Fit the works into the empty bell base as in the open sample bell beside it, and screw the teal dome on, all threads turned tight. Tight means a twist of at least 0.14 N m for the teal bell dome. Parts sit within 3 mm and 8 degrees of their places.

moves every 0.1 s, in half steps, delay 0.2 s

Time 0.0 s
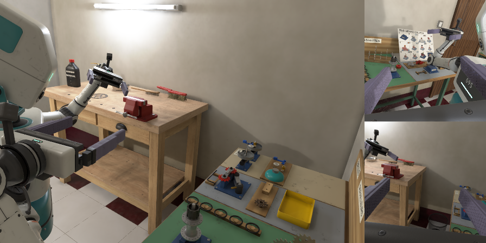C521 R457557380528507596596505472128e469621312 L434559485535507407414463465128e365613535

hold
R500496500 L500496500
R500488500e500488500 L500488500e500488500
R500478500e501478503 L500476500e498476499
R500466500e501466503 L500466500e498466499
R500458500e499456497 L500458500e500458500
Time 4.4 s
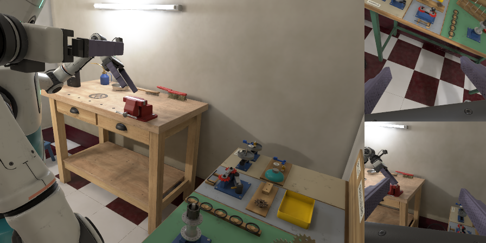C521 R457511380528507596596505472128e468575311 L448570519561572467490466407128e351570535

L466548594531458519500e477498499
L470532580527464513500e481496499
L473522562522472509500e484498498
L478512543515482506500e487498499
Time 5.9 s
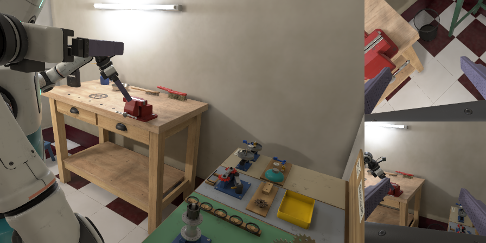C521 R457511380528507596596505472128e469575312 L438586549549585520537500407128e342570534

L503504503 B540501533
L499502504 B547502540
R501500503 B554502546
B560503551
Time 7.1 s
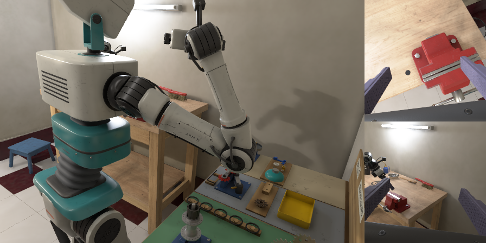C521 R510511458488507599599505511128e548575399 L427586606538585537570500429128e344570555

B539501534
B530501526
L501498498 B521500517
R498498495 L501498498 B510500509
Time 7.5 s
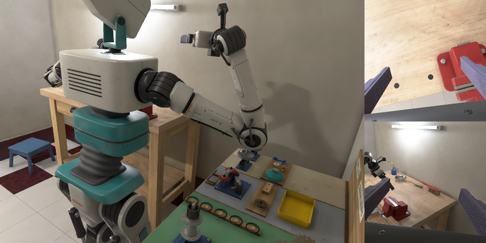C521 R520511487476507597597505524128e565575433 L419586623533585542579500438128e343570562

B502500501
B499500493
B500500485
B501500478
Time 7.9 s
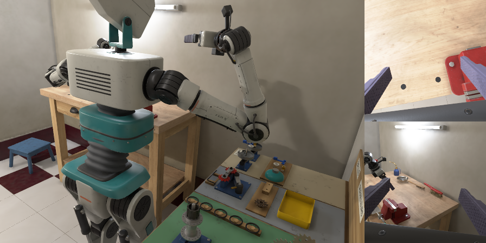C521 R522511494473507596596505527128e568575442 L416586628531585543581500441128e343570564

R502502501 L504502501 B501500472
R501500498 L503500499 B500500465
B500500459
B500500453
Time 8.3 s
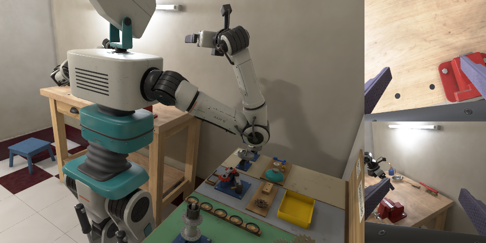C521 R524511489479507598598505521128e567575434 L427586629534585541577500436128e349570570

L502500501 B500500447
B500500441
R501500498 B500500436
B500500432
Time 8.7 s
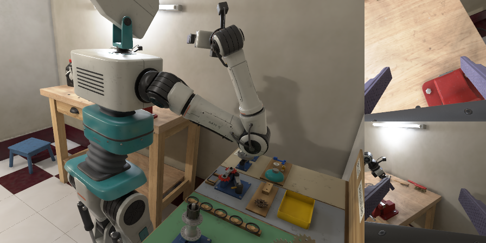C521 R526511476493507600600505507128e561575416 L450586628539585536567500426128e365570581

B500500428
B500500425
L503500499 B500500422
B500500420
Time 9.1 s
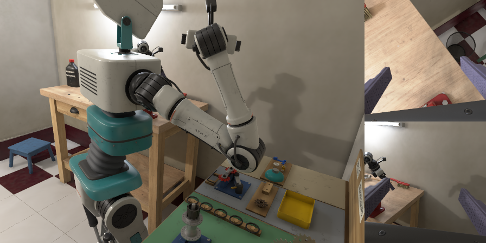C521 R526511458514507599599505486128e547575392 L483586622546585527550500414128e390570594

B500500418
B500500417
B500500417
B500500417
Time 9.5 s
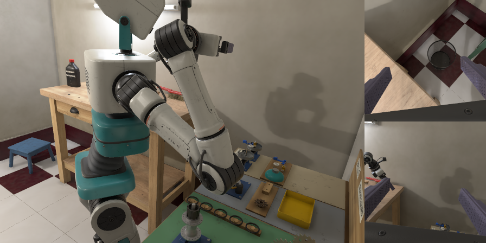C521 R521511437537507593593505463128e526575367 L519586607551585515528500404128e423570601

B500500417
B500500419
B500500421
B500500424
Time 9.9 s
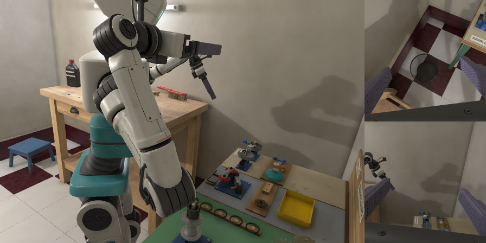C521 R511511417559507580580505440128e498575348 L552586582553585502503500400128e457570601

B500500426
B500500430
B500500435
L499500502 B500500440
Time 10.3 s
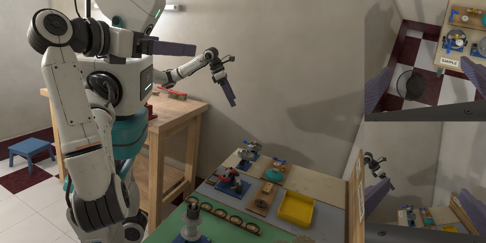C521 R497511401576507564564505423128e468575337 L576586552552585489479500402128e488570593

B500500444
B500500449
L500498500 B500500456
B500500462
